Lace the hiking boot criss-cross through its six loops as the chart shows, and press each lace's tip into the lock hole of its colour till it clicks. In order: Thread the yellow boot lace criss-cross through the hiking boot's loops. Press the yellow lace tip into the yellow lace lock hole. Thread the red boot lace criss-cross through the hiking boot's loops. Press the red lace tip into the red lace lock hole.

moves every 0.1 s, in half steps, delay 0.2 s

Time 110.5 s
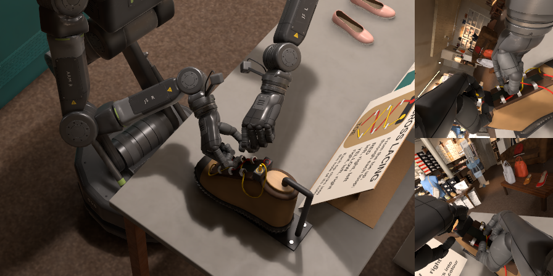C556 R533855471577553463457500410006t518532606i518562608m506544574r490540566l478539559e438858497 L543843470515585450567529569006t517468606i518437608m506456574r490459564l478460558e570767573

Re534494505 L502496510508502517500r500501501l501501501
R501498504
hold
hold
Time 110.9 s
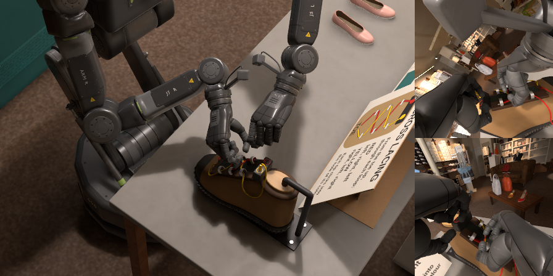C556 R534857472562565456450490414006t518532606i518562608m506544574r490540566l478539559e446857498 L543842472498590456562536569007t517468606i518437608m506456574r490460566l479461560e567763571

hold
R500500500
R507508494498498498500
R514516489493498495500
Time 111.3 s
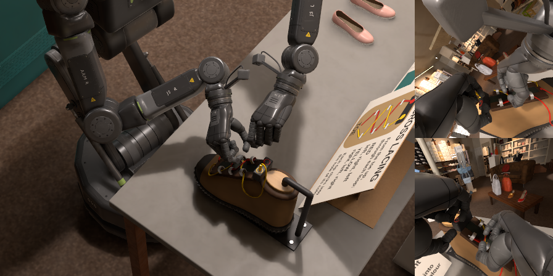C556 R534857472562565456450490414006t518532606i518562608m506544574r490540566l478539559e446857498 L543842472498590456563536569007t517468606i518437608m506456574r490460566l479461560e567763571

R512514489
R507508494498498498500
R504502497
R504502499
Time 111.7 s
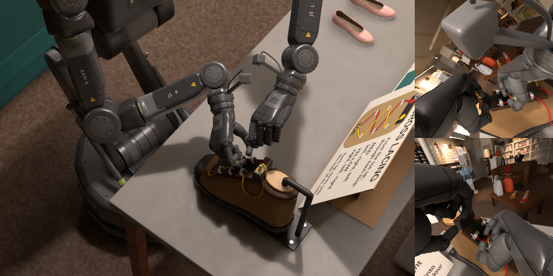C556 R536859470564562455450488414006t518532606i518562608m506544574r490540566l478539559e446857499 L543842472498590456563536569007t517468606i518437608m506456574r490460566l479461560e567763571

R502500500
hold
hold
Rt500505500i501495500
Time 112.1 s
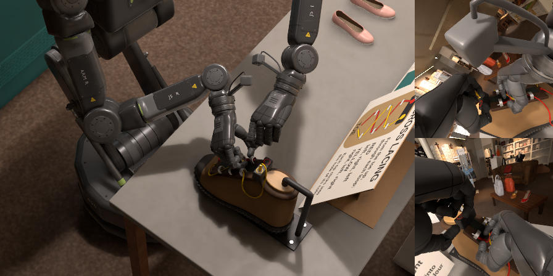C556 R537860470564562455451488414006t518532606i518562608m506544574r490540566l478539559e446857499 L543842472498590456563536569007t517468606i518437608m506456574r490460566l479461560e567763571

hold
Ri500495500
Ri500495500
Ri500495500
Rt500501500i501495500
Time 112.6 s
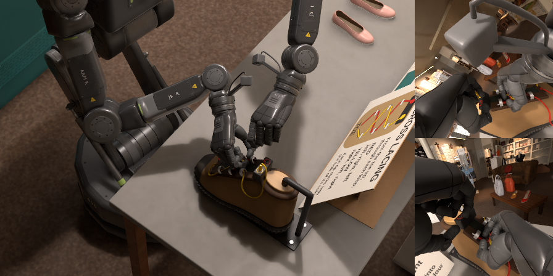C556 R537860470564563455451488414000t518537606i518557608m506544574r490540566l478539559e446857499 L543842472498590456563536569007t517468606i518437608m506456574r490460566l479461560e567763571

Rt500498500i500499500
Rt501502498i501497497m500500499r500500499l501500499
R498500500505498505500t500502498m500500498r500501498l501500498
R494496501515494515500t500504498i500496498m500500497
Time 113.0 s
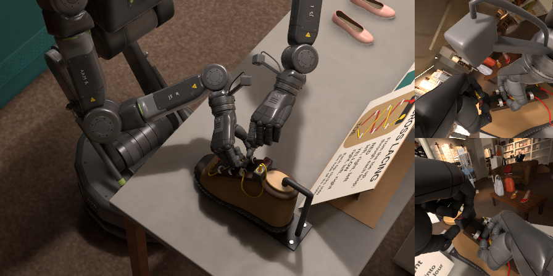C556 R537860470564562455451488414000t518536606i519553608m506544574r490540566l478539559e446857499 L543842472498590456563536569007t517468606i518437608m506456574r490460566l479461560e567763571

R490494502525490523500i500496499r500501498l500500498e511486485
R490490502530490527500t500505498i501495498m500500497r500500497l500500498e517482482
R488490502530490527500i501495497m500500497l500500498e521480483
R490490502530488527500m500500497r500500497l501501498
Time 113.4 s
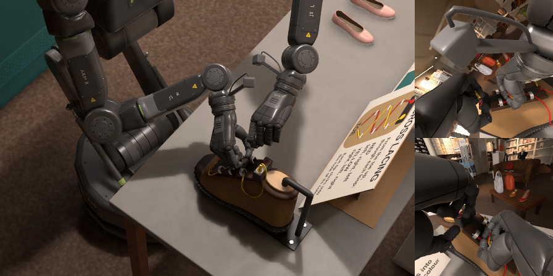C556 R536860470558574466456493410000t518537606i519552608m507544570r490541563l479539557e448855496 L543842472498590456563536569007t517468606i518437608m506456574r490460566l479461560e567763571

R488492502525488523500m500500497r500500497l501501498
R487496505520492516500m500500497l500501498
R483498506514494509500m500500497r500501497l500500498
R483498506512494508500 L498498502
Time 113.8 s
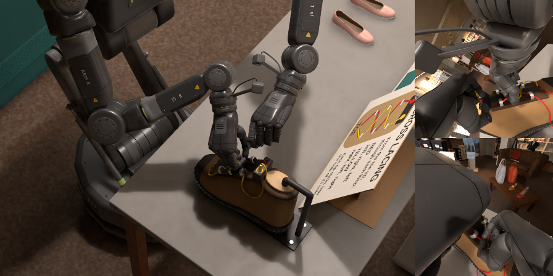C556 R533859471546587485463504407000t518537606i519552608m507544566r490541560l479540554e451852494 L543842472498590456563536569007t517468606i518437608m506456574r490460566l479461560e567763571

R483498506513496502500m500501498l500501498
R487496509515500495500
R490494510516504489500r500501499
R492492510517506484500
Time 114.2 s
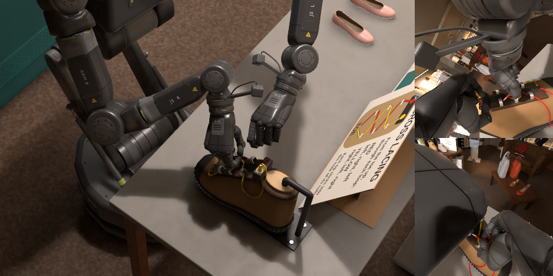C556 R530859473544590495466511407000t518537606i519552608m507545563r490541557l478541552e449853494 L543842472498590456563536569007t517468606i518437608m506456574r490460566l479461560e567763571

R491494508514504487500
hold
hold
hold
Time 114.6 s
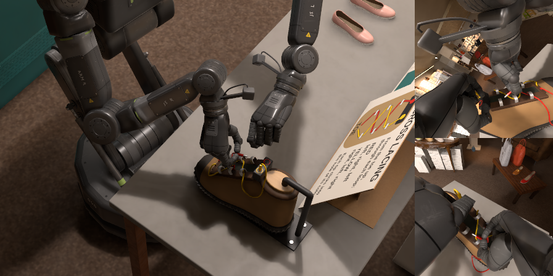C556 R529858474551586503465524409000t518537606i519552608m507545563r490542556l478542551e448855496 L543843472498590456563536569007t517468606i518437608m506456574r490460566l479461560e567763571

R500498500494504489500 L489502498500500490500
R499496496489508478500e471514506 L479506496500498482500
R497496495486510470500 L470510494500496478500
R496494493486510470500 L468510494500496478500
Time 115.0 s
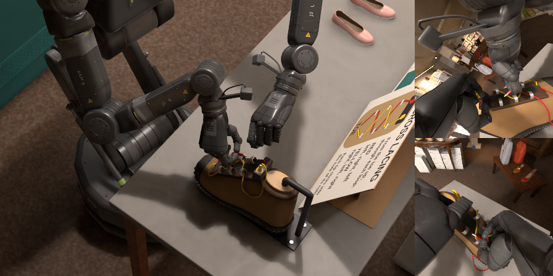C556 R529858474555584500464523410000t518537606i519552608m507545563r490542556l478542551e445856497 L542843471502590456564533569007t517468606i518437608m506456574r490460566l479461560e566763570

R498494492486510470500 L470512494499496476500
R500494492486510470500 L473510495499498476500
R501496494485510468500 L474510495499496476500
R499496494485510468500e463516518 L472508493499496476500e494522483
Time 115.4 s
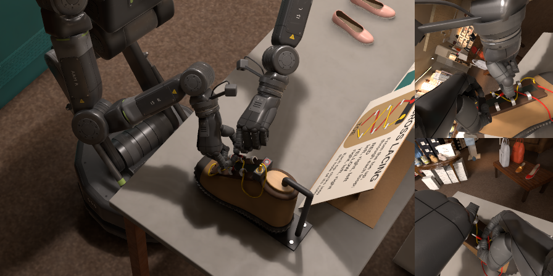C556 R530857472570570489463522410000t518537606i519552608m507545563r490542556l478542551e438860500 L537846470517588456566523571007t517468606i518437608m506456574r490460566l479461560e567768569

R499494494486510470500 L470510494500496478500e490520480
R499494494488510472500 L472510493498498478500e487518478
R500496498492506481500 L486512493494498481500
L499512494493498485500
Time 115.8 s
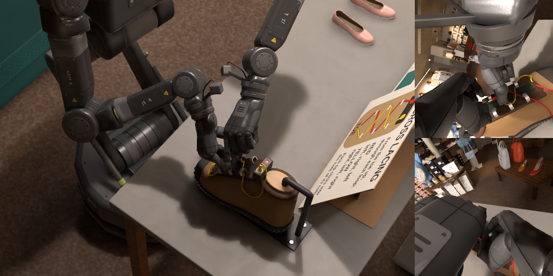C556 R530856470582553477461522410000t518537606i519552608m507545563r490542556l478542551e431863504 L532848468532584456567512573007t517468606i518437608m506456574r490460566l479461560e566772566

L507512494491500487500
R500498502 L509510494491500487500
L505508497
hold
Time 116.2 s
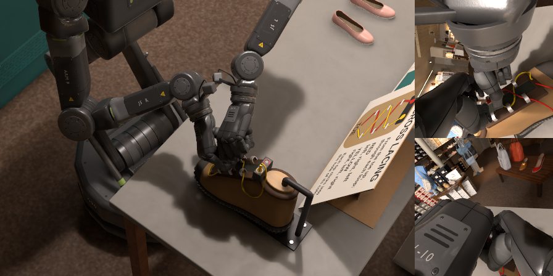C556 R530855469584548475461522411000t518537606i519552608m507545563r490542556l478542551e430863504 L532850466541578453568508573007t517468606i518437608m506456574r490460566l479461560e566778565

hold
hold
L501498504
Lt500497500i500502500
L501498504t500495500i500505500
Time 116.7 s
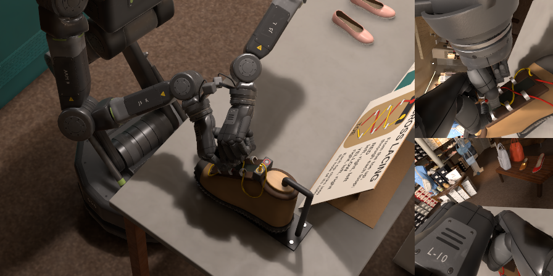C556 R530855469584548475461522411000t518537606i519552608m507545563r490542556l478542551e430863504 L533851466543576452568508573007t517468606i518437608m506456574r490460566l479461560e567779565

hold
Li500505500
Li500505500
Lt500499500i500505500
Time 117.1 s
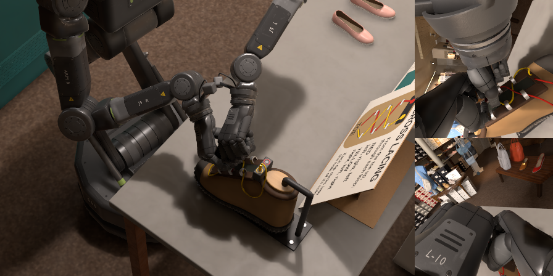C556 R530855469584548475461522411000t518537606i519552608m507545563r490542556l478542551e430863504 L533851466543576452568508573000t517464606i518442608m506456574r490460566l479461560e567779565

Lt500498500i500505499
Lt500497500i500501499
Lt501500499i501502498
Lt501497497i501506497m500500498r500500498l500500498
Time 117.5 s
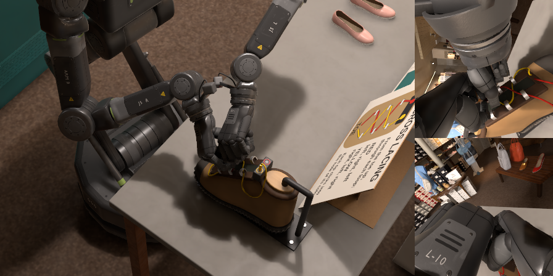C556 R530856469584548475461522411000t518537606i519552608m507545563r490542556l478542551e430863504 L533851466543576452568508573000t517463607i519446609m506456574r490460566l479461560e567779565

Lt501493495i502509495m500500497r500500497
Lt501491495i502509495m500500497r500500497l501500497
Rt501504498i501496498 Lt501490495i501510494m500500497r500500497
Rt500501499i500499499 Lt501491496i501509495m500500497r500500497l501499497
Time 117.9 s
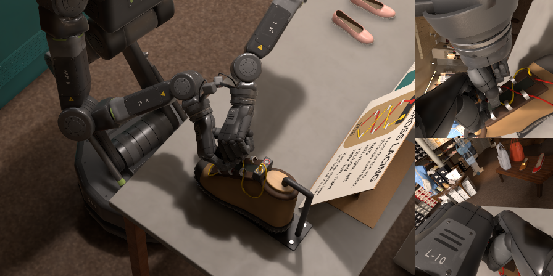C556 R530856469584548475461522411000t517537606i519552608m507545563r490542556l478542551e430863504 L533851466543576452568508573000t518462606i521448608m506456572r490460564l479461558e567779565

Rt500499500i500501500 Lt501495497i501505497m500500497r500500497
Ri500502500 Lt501496498i501505498m500500497r500500497l500500498
Rt500498500i500502500 Lm500500497r500500497l500500498
Rt500497500i499503500 L500496502498500500500m500500497l500500498
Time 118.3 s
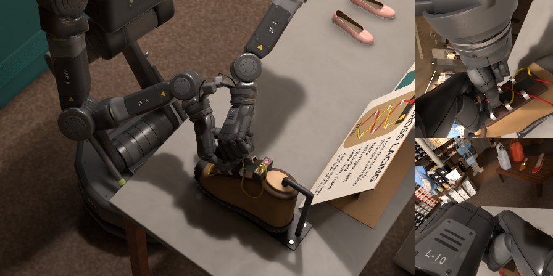C556 R530855469584548475461522411000t517536606i519553608m507545563r490542556l478542551e430863504 L533851466543576452568508573000t517462606i519448608m507456568r491460560l479460555e567779565

Rt500494500i499507500m500500502r500499501l500499501 Lm500500497r499499498l500499498
Rt500496500i499507500m500499505r500499504l500498504
Rm500500506l500499503 L498498502t501494497i501505497m500499498r500499499l500499499
Rt501501500m500500506r500499507l501499505
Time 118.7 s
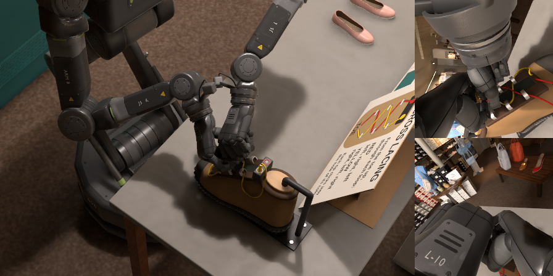C556 R530855469584548475461522411006t517531606i518559608m507545564r490542557l478541552e430863504 L533851466543576451568509573000t518463606i520449608m507456564r490460557l479460552e567780565

R498496502498500498500m500500505 Lr500498499l500499499
R487492505494502493500m500500502r500499504l501499504
R475488509491500487500t500501501m500500502l500500502
R466498505492494481500
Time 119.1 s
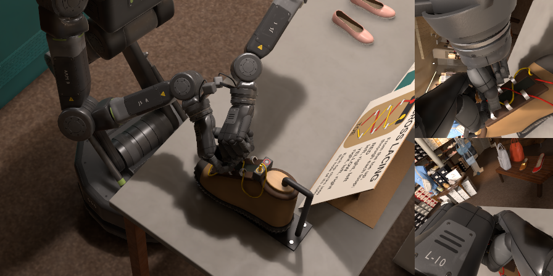C556 R530855469585547474461522410007t518532606i518562608m507544572r490540565l479539558e429863505 L533851466543576451568509573000t518463606i521449608m507455563r490458556l478459551e567780565

R465512501495486476500l500500501
R465522497497482476500m499500501
R467520497498482478500r500500501e411484494
R477512499499488486500
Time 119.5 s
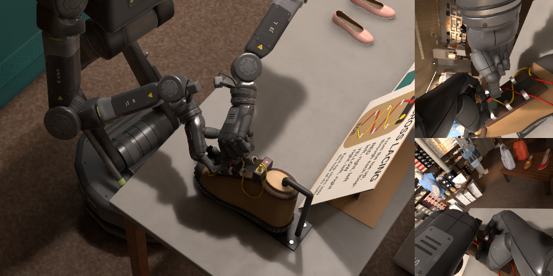C556 R524856470591534477469522408006t518532607i518562608m507544573r490540565l479539559e414863506 L533851466543576451568509573000t518463606i521449608m507455563r490458556l478458551e567780565

hold
Rm500500501
hold
hold
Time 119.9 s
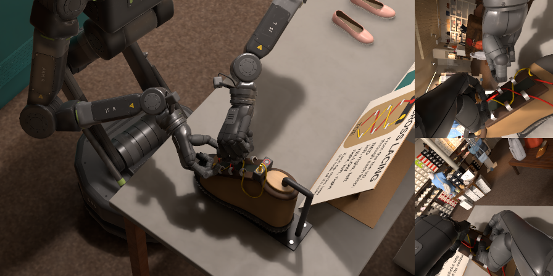C556 R520858469595526484477524406006t518533607i518562608m506544574r490540566l479539560e407862505 L533851466543576451568509573000t518463606i521449608m507455563r490458556l478458551e567780565

hold
R513488505509508513500
R524480509517514525500
R536472515525516532500
